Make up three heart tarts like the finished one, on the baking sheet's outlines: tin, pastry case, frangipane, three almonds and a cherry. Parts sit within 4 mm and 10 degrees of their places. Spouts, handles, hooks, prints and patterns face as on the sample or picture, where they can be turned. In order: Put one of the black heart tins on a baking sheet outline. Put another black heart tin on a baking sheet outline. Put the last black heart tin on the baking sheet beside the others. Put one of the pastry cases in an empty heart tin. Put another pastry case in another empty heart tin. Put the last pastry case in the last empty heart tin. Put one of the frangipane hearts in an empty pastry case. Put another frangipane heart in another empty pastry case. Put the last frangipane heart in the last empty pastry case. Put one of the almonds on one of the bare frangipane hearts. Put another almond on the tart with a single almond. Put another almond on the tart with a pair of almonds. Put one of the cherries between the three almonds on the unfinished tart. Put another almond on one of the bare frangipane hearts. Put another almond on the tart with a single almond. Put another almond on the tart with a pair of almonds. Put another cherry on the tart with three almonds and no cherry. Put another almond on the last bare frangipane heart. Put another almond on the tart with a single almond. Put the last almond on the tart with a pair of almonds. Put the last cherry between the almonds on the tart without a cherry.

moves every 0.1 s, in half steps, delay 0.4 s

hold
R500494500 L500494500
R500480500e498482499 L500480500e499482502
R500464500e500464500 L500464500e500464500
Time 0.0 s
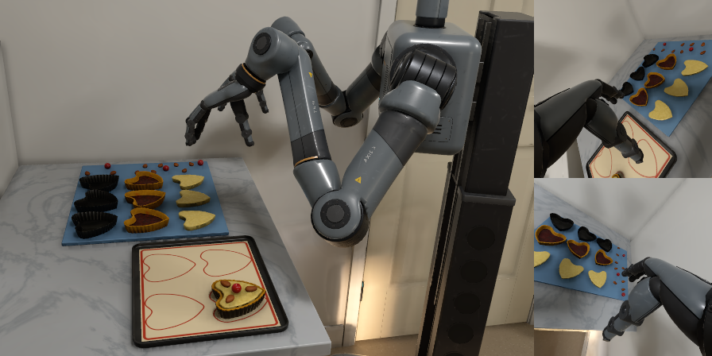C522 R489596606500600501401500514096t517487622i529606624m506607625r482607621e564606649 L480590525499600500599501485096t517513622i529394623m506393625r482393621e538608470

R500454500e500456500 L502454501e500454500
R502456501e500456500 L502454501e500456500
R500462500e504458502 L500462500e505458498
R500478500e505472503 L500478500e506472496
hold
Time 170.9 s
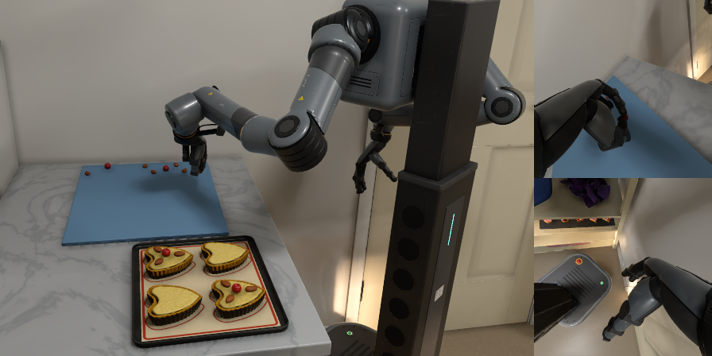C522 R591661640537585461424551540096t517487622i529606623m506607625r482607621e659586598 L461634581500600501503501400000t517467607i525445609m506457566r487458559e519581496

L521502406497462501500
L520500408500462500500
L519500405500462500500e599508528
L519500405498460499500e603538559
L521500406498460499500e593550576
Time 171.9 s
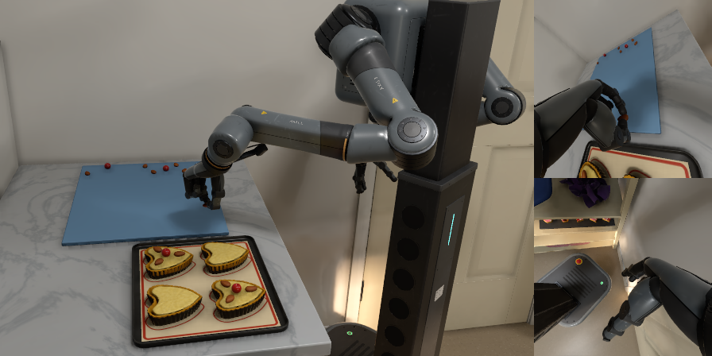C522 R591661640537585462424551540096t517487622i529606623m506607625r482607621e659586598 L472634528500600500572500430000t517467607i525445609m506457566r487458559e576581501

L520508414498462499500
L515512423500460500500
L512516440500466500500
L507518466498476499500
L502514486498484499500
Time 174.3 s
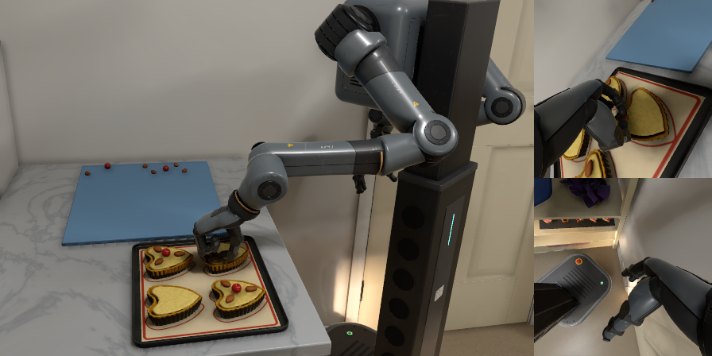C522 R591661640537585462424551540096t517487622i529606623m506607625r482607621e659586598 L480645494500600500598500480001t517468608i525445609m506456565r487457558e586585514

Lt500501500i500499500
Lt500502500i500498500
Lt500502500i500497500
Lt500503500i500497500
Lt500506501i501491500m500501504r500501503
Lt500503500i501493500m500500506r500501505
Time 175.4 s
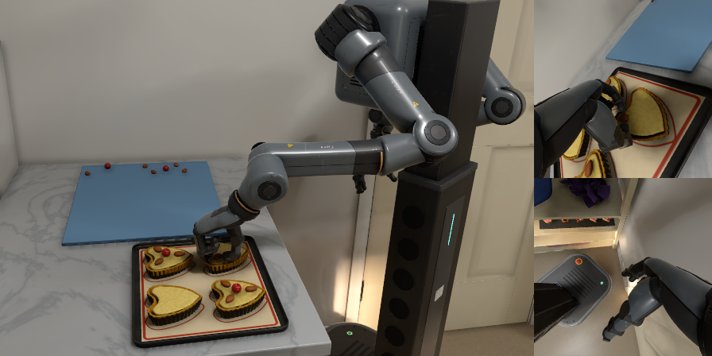C522 R591661640537585462424551540096t517487622i529606623m506607625r482607621e659586598 L480645494500600500598500480011t517474608i526436609m506456568r487458561e587585514

L479456517m500500501
L459456536
L436470557500498500500
L423486570500496500500
L421494576503496499500
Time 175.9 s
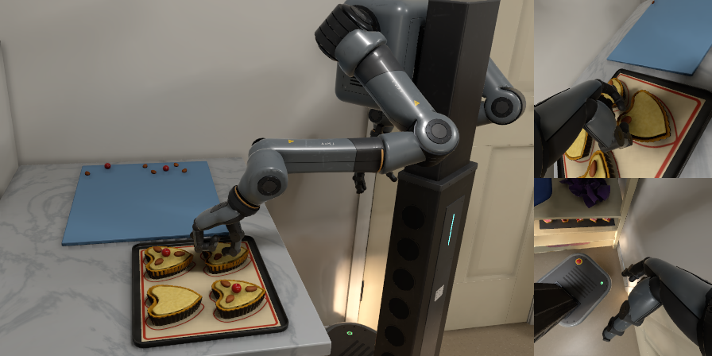C522 R591661640537585462424551540096t517487622i529606623m506607625r482607621e659586598 L479641495500600500598500480011t517473608i526435609m506456574r487460566e587584514

L423498577503496499500e432530486
L428500579503494499500e431512468
L431500583503492499500e429518483
L434500586502492501500
L435500589502492501500
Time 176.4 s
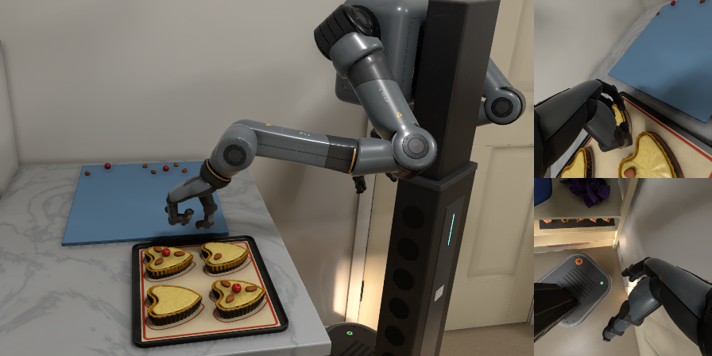C522 R591661640537585462424551540096t517487622i529606623m506607625r482607621e659586598 L461634512501600502598499483011t517473608i526435609m506456575r487460566e571593510

L438502591503492499500
L442502592503492499500
L447502592503490499500
L452500595504490500500
L455500598504492500500
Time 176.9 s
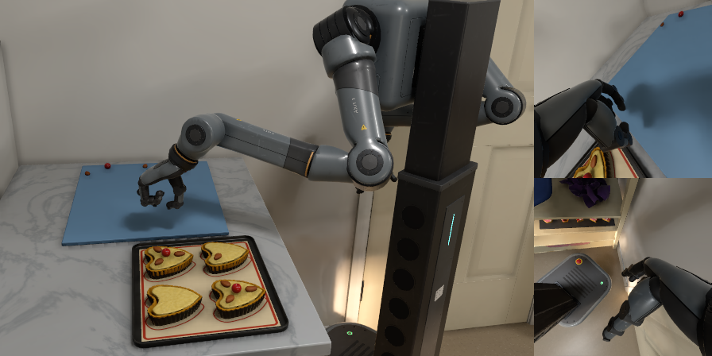C522 R591661640537585462424551540096t517487622i529606623m506607625r482607621e660585598 L444634532501600503599499489011t517473608i526435609m506456575r487460566e555599511

L457500599503492499500
L460500601503490499500
L464500602504490500500
L469502605504490500500
L472500604504492500500
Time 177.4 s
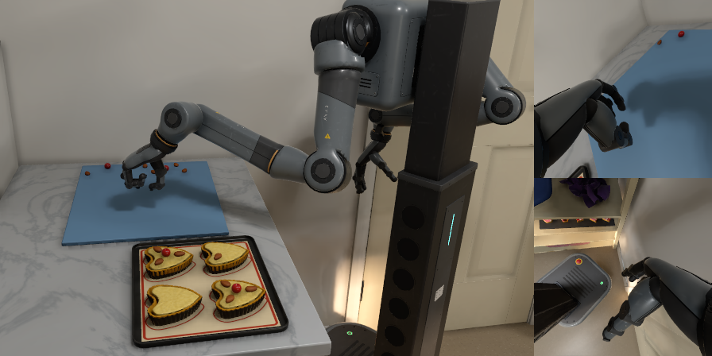C522 R591661640537585462424551540096t517487622i529606623m506607625r482607621e659586598 L430634557502600507600498497011t517473608i526435609m506456575r487460566e536607524

L476500604504492500500
L480502605503492499500
L484502607502492501500
L487504609502494501500e459486547
L491508606502496501500e455480536
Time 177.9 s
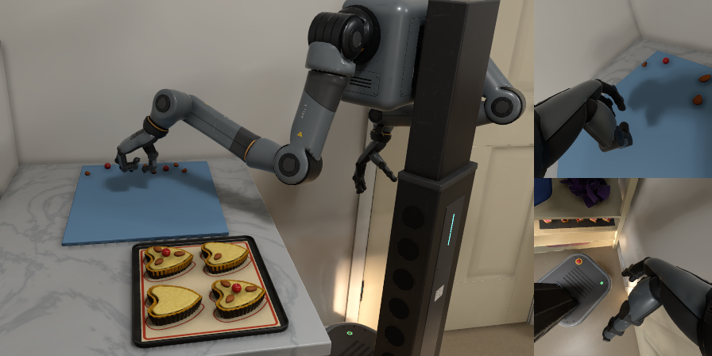C522 R591661640537585462424551540096t517487622i529606623m506607625r482607621e659586598 L420634585502599510600497506011t517473608i526435609m506456575r487460566e522610542

L492516593503496499500e466482541
L495522582504496500500e475484544
L499526559e480488524
L501524531e485492504
L500518509e491498496
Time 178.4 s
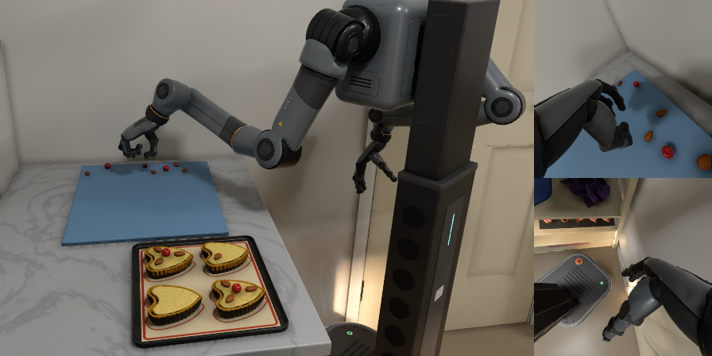C522 R591661640537585462424551540096t517487622i529606623m506607625r482607621e659586598 L416635614502599512599496513011t517473608i526435609m506456575r487460566e510606558

hold
hold
hold
L500500500500498500500
hold
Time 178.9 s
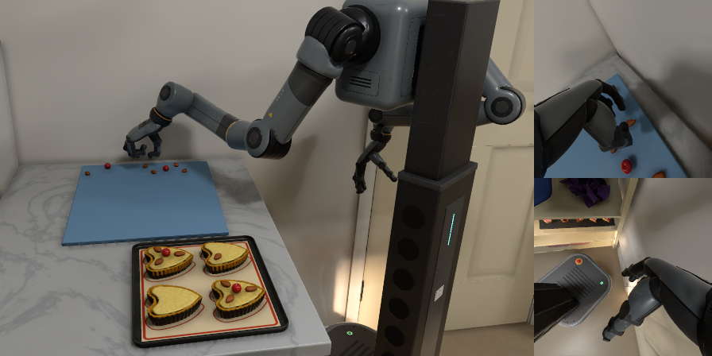C522 R591662640537585461424551540096t517487622i529606623m506607625r482607621e659586598 L415641628502599514599496514011t517473608i526435609m506456575r487460566e505603563

L500500500500500500500
hold
hold
L500506500
L500516500
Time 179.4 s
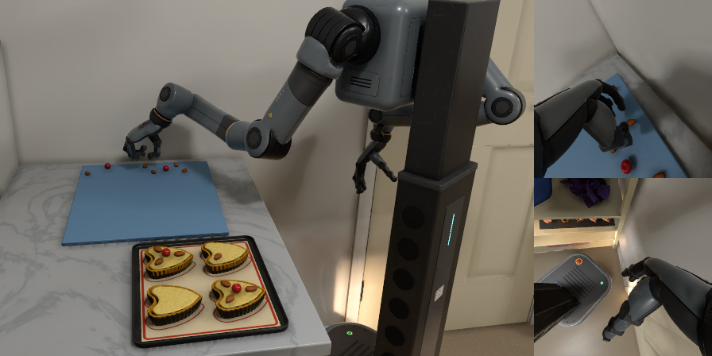C522 R591661640537585462424551540096t517487622i529606623m506607625r482607621e659586598 L415642627502599514599496515011t517473608i526435609m506456575r487460566e505604563

L502528501
L502532501
L500526500
L500516500
L500508500
hold
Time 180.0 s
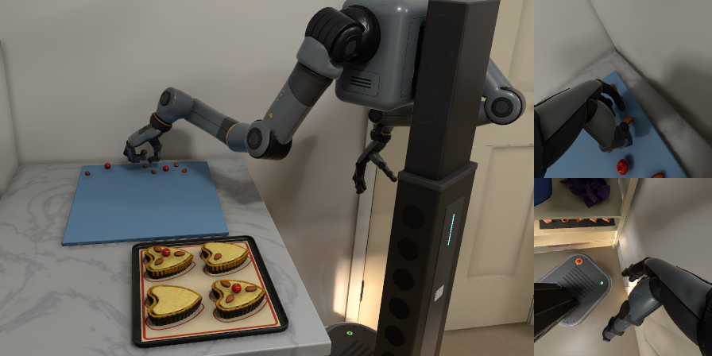C522 R591661640537585462424551540096t517487622i529606623m506607625r482607621e659586598 L415647628502599514599496515011t517473608i526435609m506456575r487460566e506604563

hold
Lt500495500i499505500
hold
Li499505500
Li499505500
Li500505500
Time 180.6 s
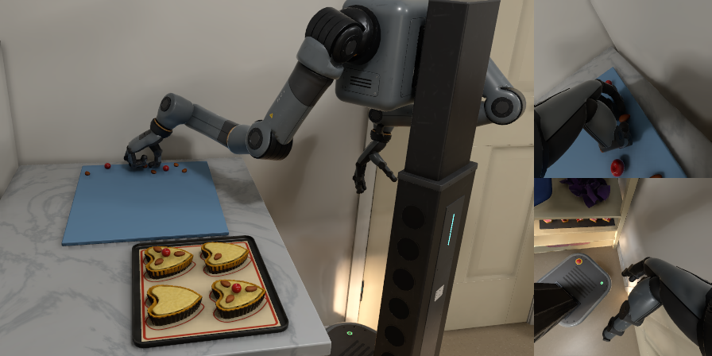C522 R591661640537585462424551540096t517487622i529606623m506607625r482607621e659586598 L415649628502599514599496515009t517472608i526436609m506456575r487460566e506604563

Lt500499500i500505500
Lt500501499i500501499
Lt501498498i500502498m500500498r500500499
Lt501497498m500500497r500500497
Lt501495499i500503499m500500497
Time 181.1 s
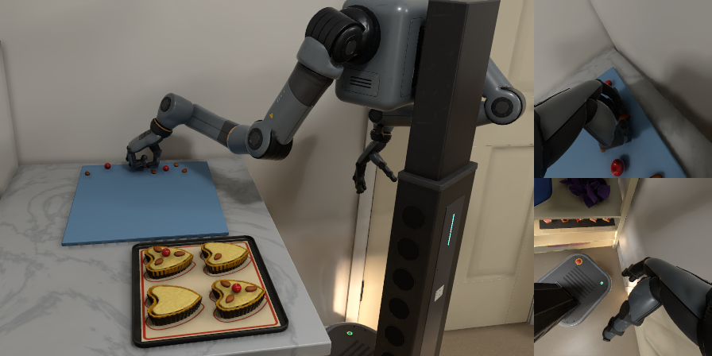C522 R591661640537585462424551540096t517487622i529606623m506607625r482607621e659586598 L415649628502599514599496515002t517468608i525443609m506456575r487460566e506604563

Lm500500497r500500497
Lm500500497r500500497
Lt500497499i499504499m500500497
Lm500500497r500500497
Li500504498m500500497
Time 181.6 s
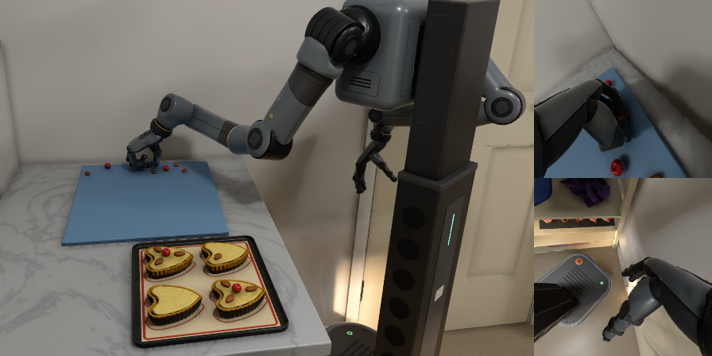C522 R591661640537585462424551540096t517487622i529606623m506607625r482607621e659586598 L415649628502599514599496515001t517467607i525444608m506456572r487460564e506604563

L500494500
L500484500m500499498r500499499
L499466493
L499446482500498500500
L501440459500496500500
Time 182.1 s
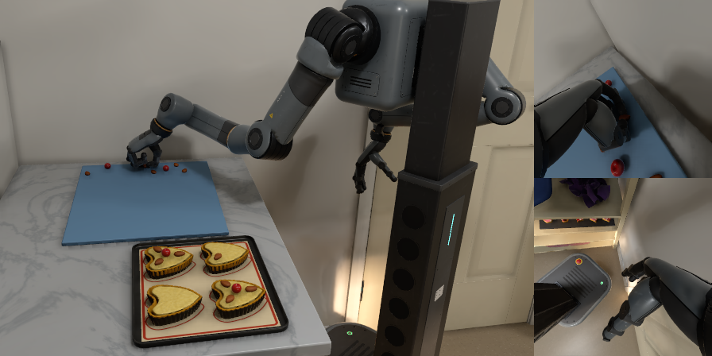C522 R591661640537585462424551540096t517487622i529606623m506607625r482607621e659586598 L415649628502599514599496515000t517467607i525444609m506456567r487460559e506604563

L503450427498494499500
L506470401498492499500
L510486392498488499500
L515494392497484501500e531512437
L519498392496482500500
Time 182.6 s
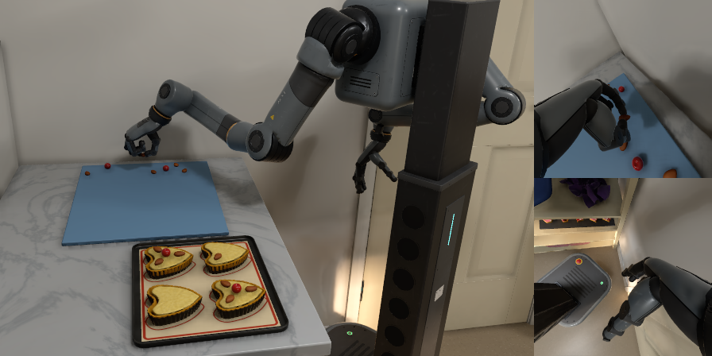C522 R591661640537585461424551540096t517487622i529606623m506607625r482607621e659586598 L415636619501599514598496518001t517467607i525444609m506455566r487459559e507605558

L523500394496480498500
L527500394496476498500
L530500397496472500500
L534500397494470499500
L540500399495472497500
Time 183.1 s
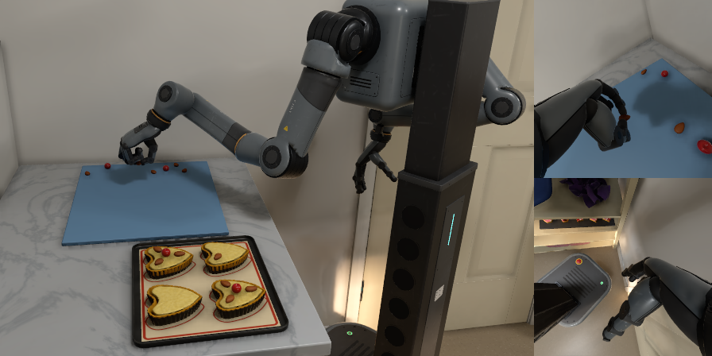C522 R591661640537585461424551540096t517487622i529606623m506607625r482607621e659586598 L420634589499599512595497532001t517467607i525444609m506455566r487459559e517608542

L545500402495472497500e550500464
L550498402495470497500
L553498403495470497500
L556500407496472498500e557492471
L561500411496472498500e557484458
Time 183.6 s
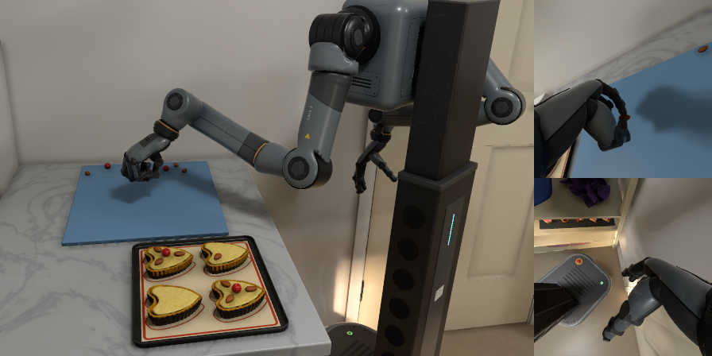C522 R591661640537585461424551540096t517487622i529606623m506607625r482607621e659586598 L428634564498600508585497553001t517467607i525444609m506455566r487459559e528610535

L564500413495472497500e556480455
L568500415495472497500e560480461
L572500416497472497500e561470453
L576500421497476497500e566464453
L579500424497480497500e572452449
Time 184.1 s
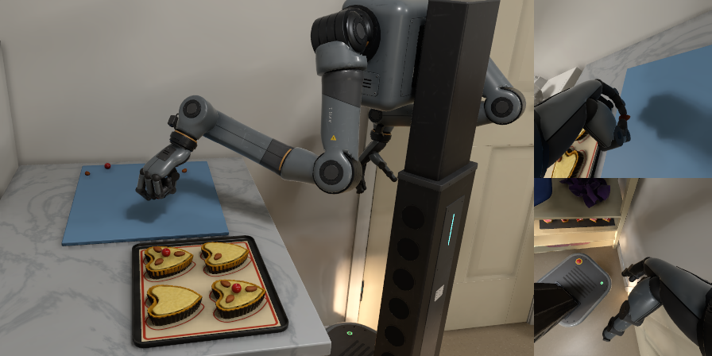C522 R591661640537585461424551540096t517487622i529606623m506607625r482607621e659586598 L446634536497600504565499576001t517467607i525445609m506455566r487459559e546607523

L580504427497482497500e577448458
L577506434496484498500e572438458
L570512444498488499500e568444472
L552514460499492497500e552462489
L531516477
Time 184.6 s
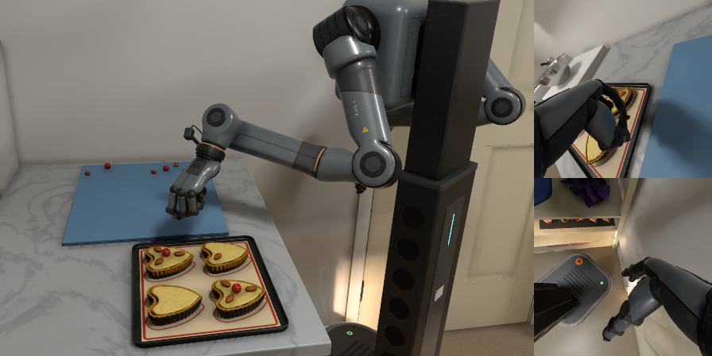C522 R591661640537585461424551540096t517487622i529606623m506607625r482607621e659586598 L466635515499600501548500588001t517467607i525445609m506455566r487459559e566596511

L513514491500498500500
L505508498500498500500
hold
hold
hold
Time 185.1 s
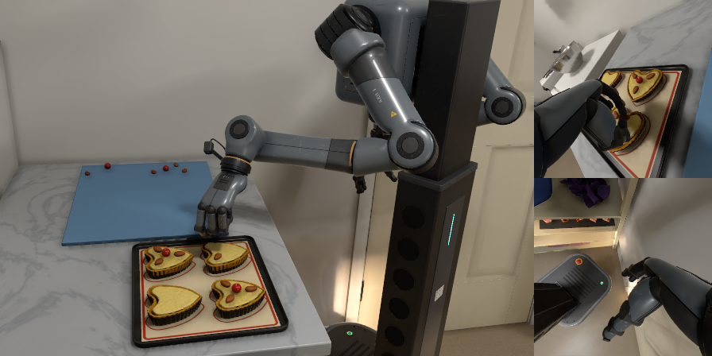C522 R591661640537585462424551540096t517487622i529606623m506607625r482607621e659586598 L478638506500600500541500591001t517467607i525445609m506455566r487459559e578587508

hold
L498508499500496500500e494500495
L498516499500492500500e489500491
L498522499e488498488
L500524500e492496488
L501518498e495496491
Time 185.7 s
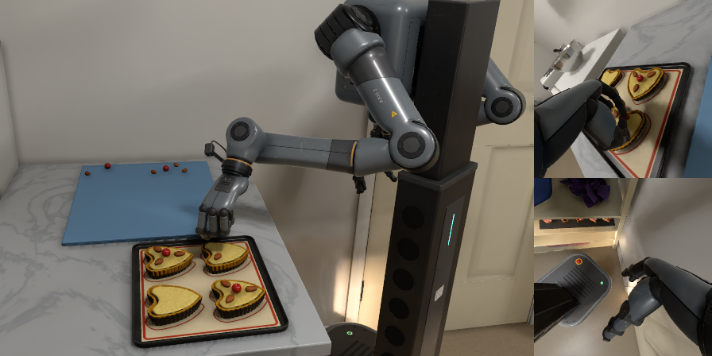C522 R591661640537585462424551540096t517487622i529606623m506607625r482607621e659585598 L478639506500600500540500592001t517467607i525445609m506455566r487459559e577587508

L500512500
L500506500
Lt502497499i500504497m500500499r500499499
hold
hold
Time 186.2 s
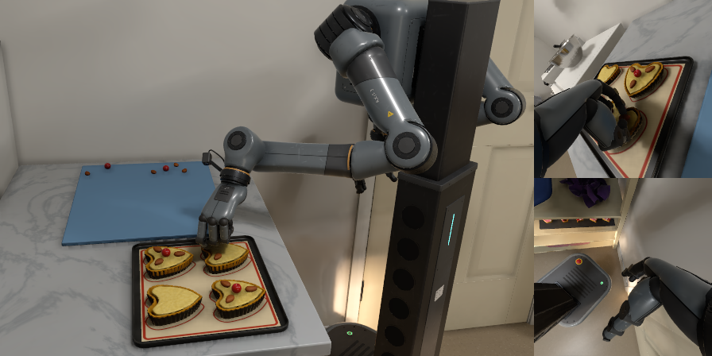C522 R591661640537585462424551540096t517487622i529606623m506607625r482607621e660586598 L478644505500600500538500593001t517467607i525445609m506455566r487459559e575586506

Lt501498500i500502499
Lt499500500i500500501m500500501r500501501
Lt499501500i500499500
Lt499502500i500498500
Lt500502499i500498499
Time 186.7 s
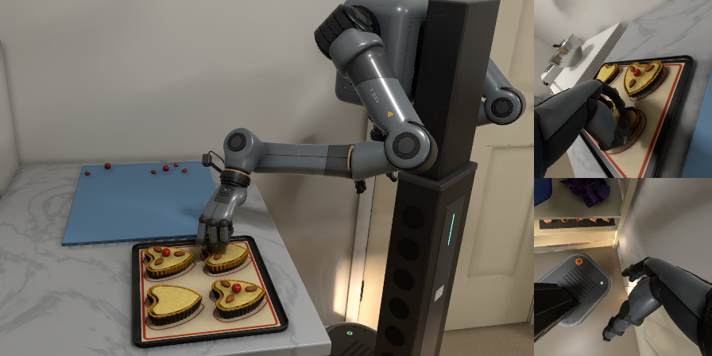C522 R591661640537585462424551540096t517487622i529606623m506607625r482607621e660586598 L478644505500600500538500593001t517468608i525444609m506455565r487458558e575586506

Lt500503500i500497500
Lt501505500i501492500m500501503r500500503
Lt501503500m500500505r500501505
Lm500501507r500501505
Lr500501504
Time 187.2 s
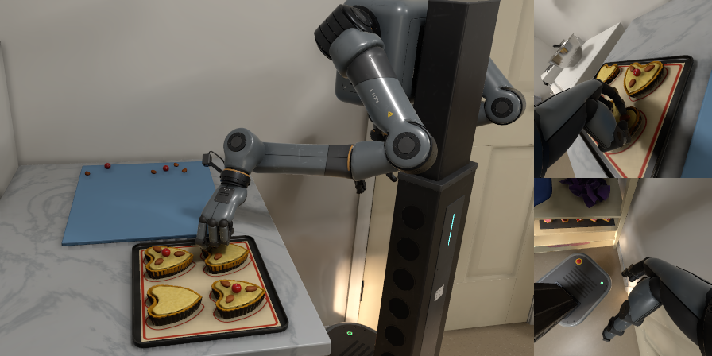C522 R591661640537585462424551540096t517487622i529606623m506607625r482607621e660586598 L478644505500600500538500593004t516470607i525442609m506455566r487459559e575586506

L500494500m500500504r500500503
L500484500
L491472505
L475458511r500500501
L451458519
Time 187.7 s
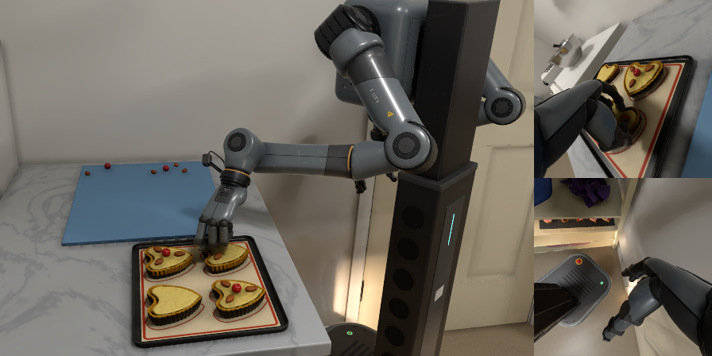C522 R591661640537585462424551540096t517487622i529606623m506607625r482607621e660586598 L478644505500600500538500593011t517473607i526435609m506456574r487460565e575586506

L424470531500502500500e419534494
L408486541502504501500e402538499
L402494545501506503500e400536507
L405498549503508503500e406532514
L408500552503510503500e410524518
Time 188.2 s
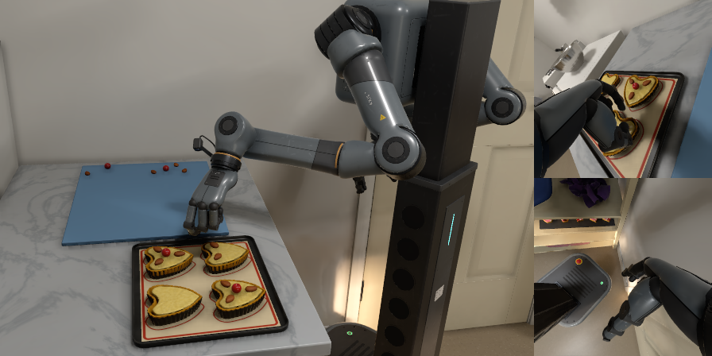C522 R591661640537585462424551540096t517487622i529606623m506607625r482607621e660586598 L468635510500600500538500592011t517473607i526434609m506456575r487460567e565591505

L410500556505510504500e415518522
L411500558504512506500e420514525
L415502560504514506500e424510527
L418502563506514505500e429508529
L420500569508514506500e432504533
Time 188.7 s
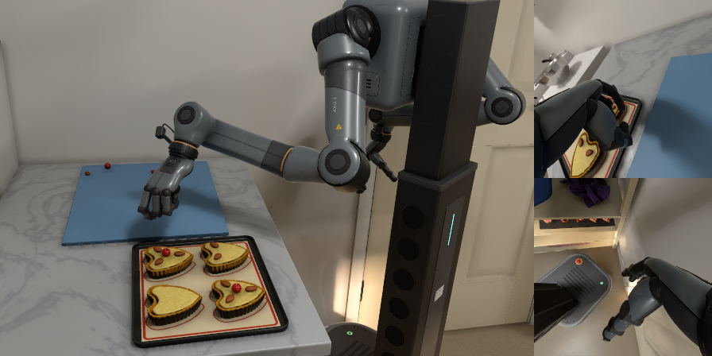C522 R591661640537585462424551540096t517487622i529606623m506607625r482607621e659585598 L443634523497600503545498589011t517473607i526434609m506456575r487460567e539599509

L423498570506514507500e433500535
L426500574506516507500
L427502577506516505500
L430502580506514505500
L434500582506514505500
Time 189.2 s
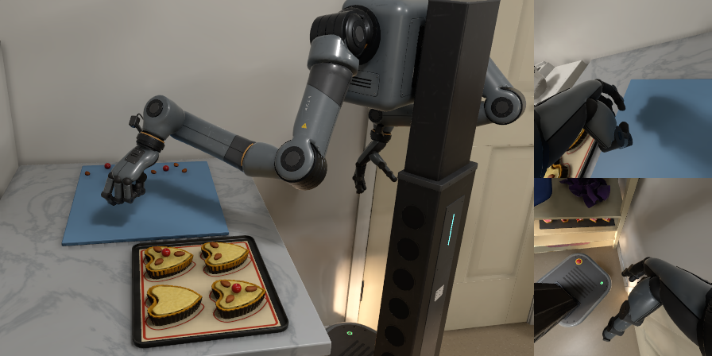C522 R591661640537585462424551540096t517487622i529606623m506607625r482607621e660586598 L420634541494599508556497583011t517473607i526434609m506456575r487460567e519600517

L437500583508514506500e446488546
L441500585508514506500
L445500587506514505500
L447502592507514503500
L449502596507514503500
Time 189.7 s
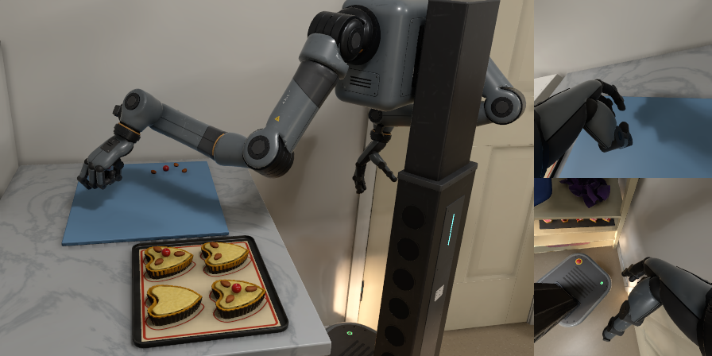C522 R591661640537585462424551540096t517487622i529606623m506607625r482607621e660586598 L401635562491598515567495574011t517473607i526434609m506456575r487460567e502599530

L454502595506512505500
L458506595505510504500
L462512597505508503500
L467516591504506502500
L474524576504506502500
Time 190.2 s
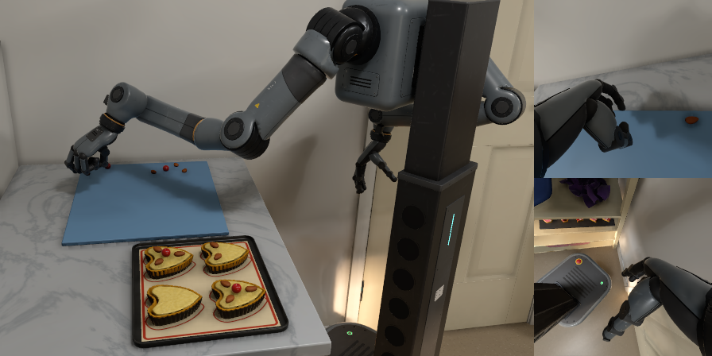C522 R591661640537585462424551540096t517487622i529606623m506607625r482607621e660586598 L387635587490597522576493565011t517473607i526434609m506456575r487460567e490594547

L484526554
L493526530502502501500
L498518510
L501510503
hold
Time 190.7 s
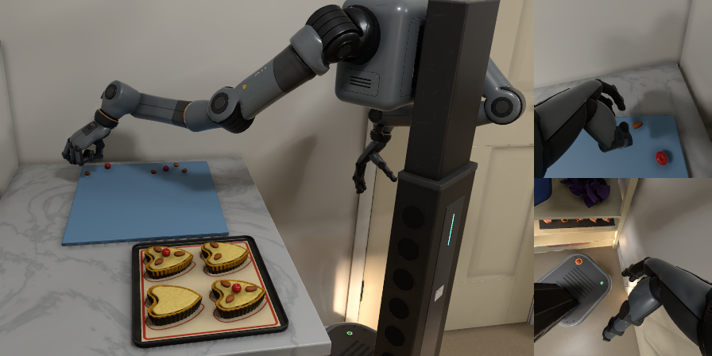C522 R591661640537585462424551540096t517487622i529606623m506607625r482607621e660586598 L379638607491596525579492560011t517473607i526434609m506456575r487460567e483586564

hold
hold
hold
L501508498500502500500
L500518500
L500528500500502500500
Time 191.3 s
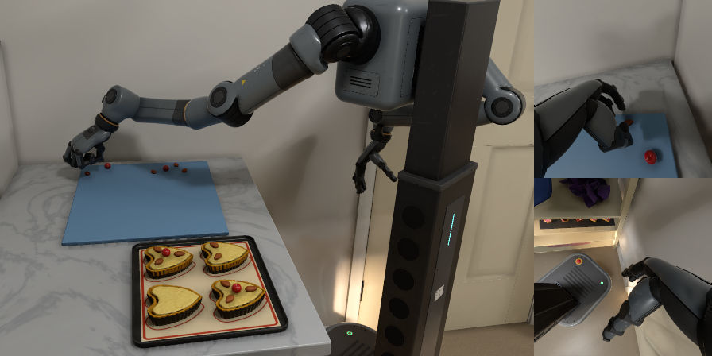C522 R591661640537585462424551540096t517487622i529606623m506607625r482607621e659586598 L378642610490596526580492560011t517473607i526434609m506456575r487460567e483584569

L500530500
L501526498
L500516500
hold
L500502500
hold
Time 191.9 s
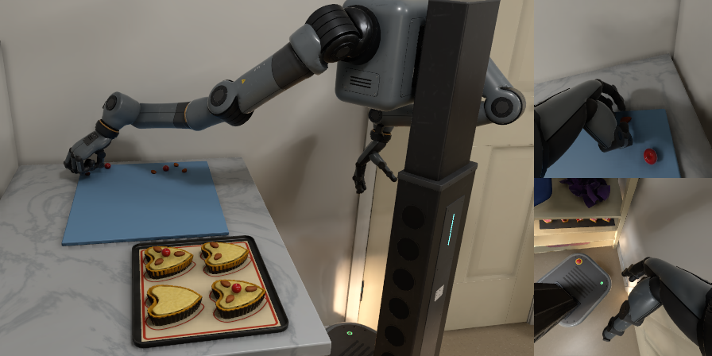C522 R591661640537585462424551540096t517487622i529606623m506607625r482607621e659586598 L378647610491596526581492559011t517473607i526434609m506456575r487460567e483583571

hold
Lt500495500i500504500
hold
Li500504500
Li500504500
Lt500499500i500504500
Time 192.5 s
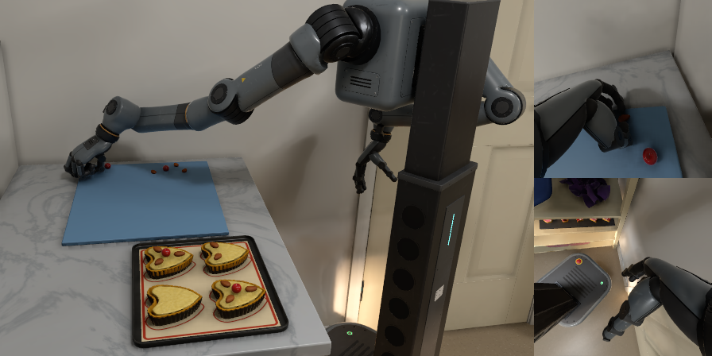C522 R591661640537585462424551540096t517487622i529606623m506607625r482607621e659586598 L378649610491596526581492559010t517472607i526435609m506456575r487460567e483583572

Lt500499500i500504500
Lt500497500i500504500
Lt500496500i500502500
Lt500499499r500500499
Lt501498498i500502498m500500497r500500497
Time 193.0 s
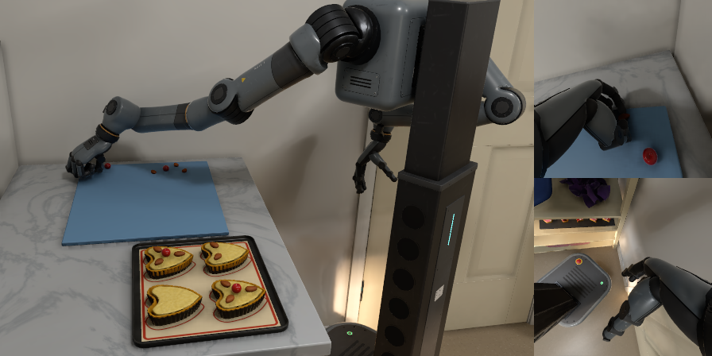C522 R591661640537585462424551540096t517487622i529606623m506607625r482607621e659586598 L378649610491596526581492559002t517468607i525442608m506456575r487460567e483583572

hold
Lt501496499i500504499m500500497r500500497
Lm500500497r500500497
Lm500500497r500500497
Lt500497499m500500497r500500497
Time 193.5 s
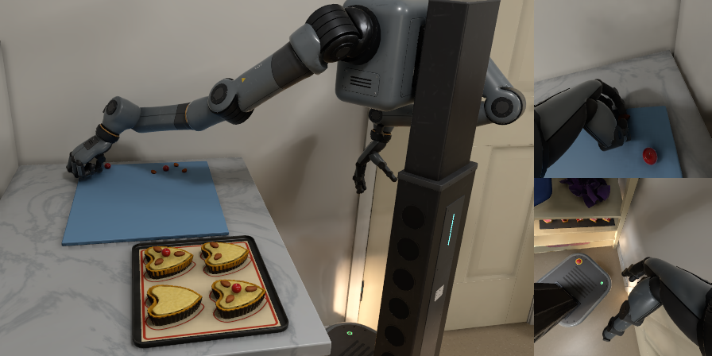C522 R591661640537585462424551540096t517487622i529606623m506607625r482607621e659586598 L378649610491596526581492559001t517467607i525443608m506456572r487460564e483583572

L500496500m500500497r500500497
L500486500
L503466497500502500500t501498500i500502498m500500498r500499499
L511444490500504500500t501499500m500500499r500499500
L527440471500506500500m500500501r500499501e515534425
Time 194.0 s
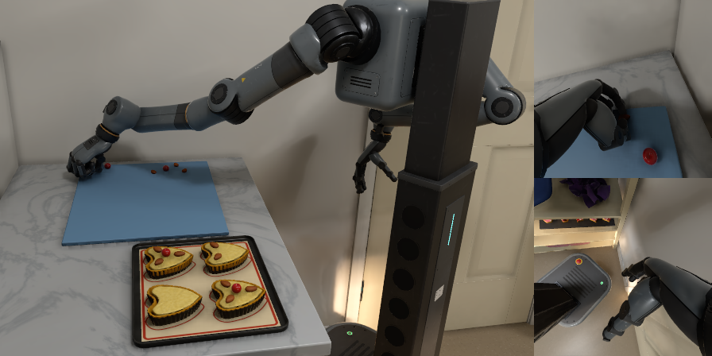C522 R591661640537585462424551540096t517487622i529606623m506607625r482607621e659586598 L378649610491596526581492559000t517466607i525444609m506456568r487460560e483583572

L550450448498512499500m500500502r500500502
L569468431496520498500
L576484425496528498500t501497499i500503499
L579494424496534498500i500504499m500500499r500500499
L579498424495536497500t501496499i500504498m500500498r500499498e564514386
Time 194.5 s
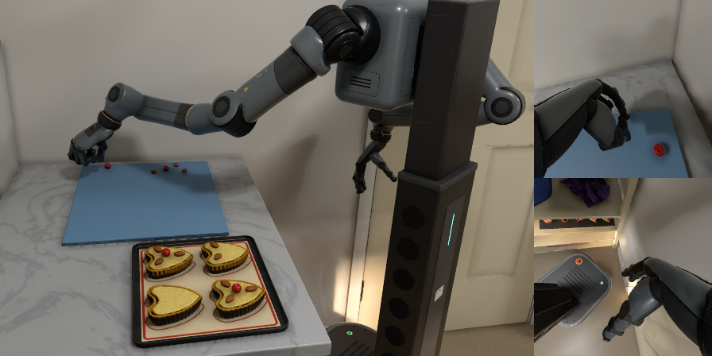C522 R591662640537585461424551540096t517487622i529606623m506607625r482607621e659586598 L382638606491596526583493556001t517467607i525443609m506456567r487459559e485588562

L580500422494538499500i500504498
L578500421494540499500m500500498
L577500423494540499500r500500499
L577500423494540499500
L579502424494540499500
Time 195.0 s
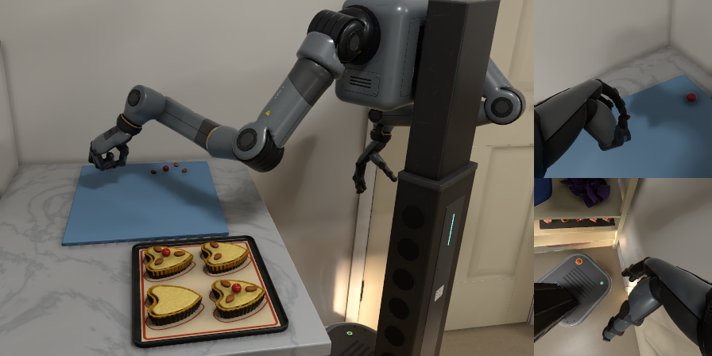C522 R591661640537585461424551540096t517487622i529606623m506607625r482607621e659586598 L403634586498597523595494531000t517467607i525444609m506456567r487458559e500598532

L579500424496540500500e572450410
L577498423495540502500
L577498423495540502500
L579500424495538502500
L579500424495538502500
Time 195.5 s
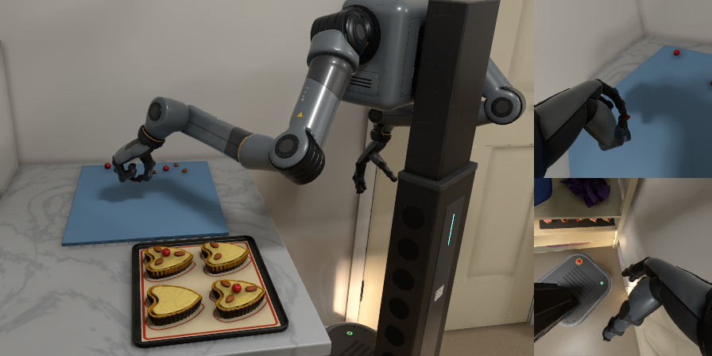C522 R591661640537585461424551540096t517487622i529606623m506607625r482607621e659586598 L425634565505599516600496495000t517467608i525444609m506456565r487458558e519593506

L577500423497538503500
L577500423497540503500e576432469
L577498423497540503500e586462491
L579498424496538505500e589482508
L579500424496538505500e588496519
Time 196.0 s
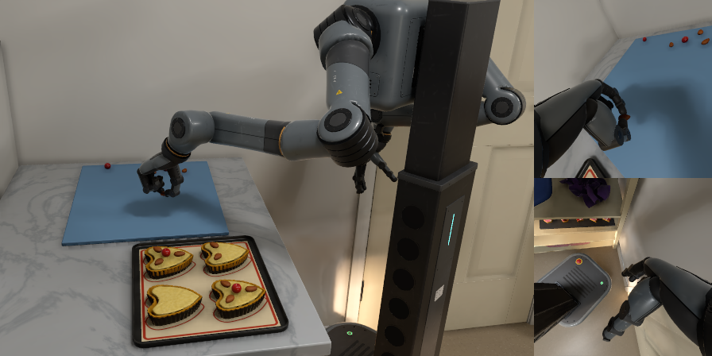C522 R591661640537585461424551540096t517487622i529606623m506607625r482607621e659586598 L448634542506599508590498457000t517467608i525444609m506456565r487458558e544570484

L579502424497540503500e581510529
L580502422497538503500e574524541
L580504422497536503500e568534549
L575510429498532504500e552540550
L564516442499528502500e535540545
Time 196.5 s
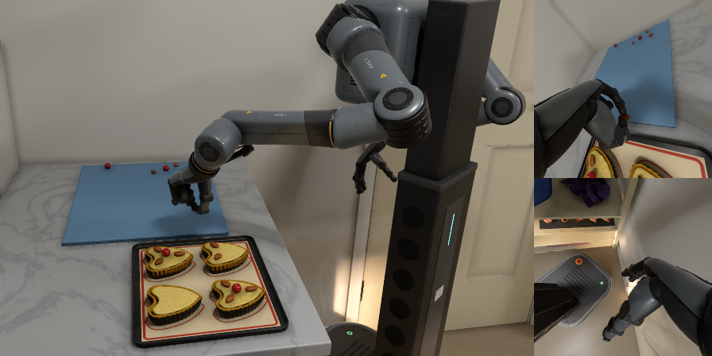C522 R591661640537585462424551540096t517487622i529606623m506607625r482607621e659586598 L469634522503600502569499427000t517467608i525444609m506456565r487458558e568565486

L549518456500520500500e519534535
L528522473501512498500e506528525
L512518488499506497500e498520514
L503510497t500498500
Li500503498m500500502r500500501
